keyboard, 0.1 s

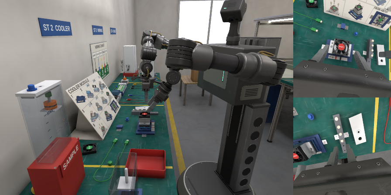R -6 397 1041, 0 100 1, 4 -1 100, 24. L 10 375 865, -60 80 4, 5 -1 100, 80. Base. Camera 506, 0 35 94, 100 1 0

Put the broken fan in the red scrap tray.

-
